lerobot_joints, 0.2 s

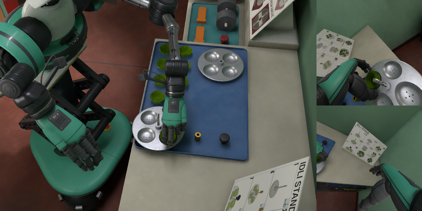R joints 30 98 17 113 93 -87 30, 447 -395 318, 0 0 -100, 99 -10 0, 96, tips 15 -12 123, 21 106 124, 4 106 125, -13 107 122, -28 104 102. L joints 87 15 -76 80 78 -60 -6, 554 -108 64, -1 -1 -100, -38 92 -1, 62, tips 15 -8 124, 24 -85 126, 6 -85 125, -10 -40 66, -21 -39 59. Torso joints 182. Base. Camera 827 -714 1073, -28 54 -79, 90 44 -1
{"right_j1.pos": 29.9, "right_j2.pos": 97.7, "right_j3.pos": 16.6, "right_j4.pos": 112.7, "right_j5.pos": 92.9, "right_j6.pos": -86.8, "right_j7.pos": 29.7, "right_grip.pos": 100, "right_thumb_x.pos": 15.0, "right_thumb_y.pos": -12.0, "right_thumb_z.pos": 123.1, "right_index_x.pos": 21.1, "right_index_y.pos": 105.7, "right_index_z.pos": 124.2, "right_middle_x.pos": 4.0, "right_middle_y.pos": 106.3, "right_middle_z.pos": 125.3, "right_ring_x.pos": -12.5, "right_ring_y.pos": 106.7, "right_ring_z.pos": 121.6, "right_little_x.pos": -28.1, "right_little_y.pos": 104.4, "right_little_z.pos": 102.2, "left_j1.pos": 86.5, "left_j2.pos": 15.4, "left_j3.pos": -75.7, "left_j4.pos": 80.1, "left_j5.pos": 78.3, "left_j6.pos": -59.9, "left_j7.pos": -6.5, "left_grip.pos": 65, "left_thumb_x.pos": 14.9, "left_thumb_y.pos": -8.0, "left_thumb_z.pos": 124.2, "left_index_x.pos": 24.0, "left_index_y.pos": -85.2, "left_index_z.pos": 125.6, "left_middle_x.pos": 5.8, "left_middle_y.pos": -85.1, "left_middle_z.pos": 125.0, "left_ring_x.pos": -9.6, "left_ring_y.pos": -39.9, "left_ring_z.pos": 65.6, "left_little_x.pos": -21.3, "left_little_y.pos": -39.3, "left_little_z.pos": 59.2, "t1.pos": 182.2, "forward.pos": 0.0, "left.pos": 0.0, "turn_left.pos": 0.0}

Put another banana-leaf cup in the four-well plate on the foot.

{"right_j1.pos": 29.8, "right_j2.pos": 97.9, "right_j3.pos": 16.7, "right_j4.pos": 112.7, "right_j5.pos": 93.0, "right_j6.pos": -86.7, "right_j7.pos": 29.8, "right_grip.pos": 100, "right_thumb_x.pos": 14.9, "right_thumb_y.pos": -12.0, "right_thumb_z.pos": 123.1, "right_index_x.pos": 21.1, "right_index_y.pos": 105.6, "right_index_z.pos": 124.3, "right_middle_x.pos": 3.9, "right_middle_y.pos": 106.3, "right_middle_z.pos": 125.3, "right_ring_x.pos": -12.6, "right_ring_y.pos": 106.7, "right_ring_z.pos": 121.6, "right_little_x.pos": -28.2, "right_little_y.pos": 104.3, "right_little_z.pos": 102.2, "left_j1.pos": 87.7, "left_j2.pos": 18.8, "left_j3.pos": -74.5, "left_j4.pos": 84.7, "left_j5.pos": 77.9, "left_j6.pos": -62.0, "left_j7.pos": -2.6, "left_grip.pos": 67, "left_thumb_x.pos": 15.0, "left_thumb_y.pos": -7.8, "left_thumb_z.pos": 124.2, "left_index_x.pos": 24.0, "left_index_y.pos": -86.1, "left_index_z.pos": 125.6, "left_middle_x.pos": 5.8, "left_middle_y.pos": -85.7, "left_middle_z.pos": 125.0, "left_ring_x.pos": -9.7, "left_ring_y.pos": -39.9, "left_ring_z.pos": 65.4, "left_little_x.pos": -21.2, "left_little_y.pos": -39.3, "left_little_z.pos": 59.4, "t1.pos": 182.3, "forward.pos": -0.1, "left.pos": 0.0, "turn_left.pos": 0.0}
